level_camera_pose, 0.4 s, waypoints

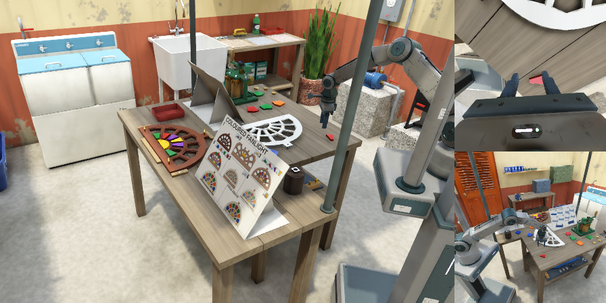R 506 773 1532, 1 100 0, 5 0 100, 49. Base. Camera 870, 1 53 85, 100 -3 0
R627693633501600500505500600049 B500500500

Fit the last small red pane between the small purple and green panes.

R640702637501600500503500600076
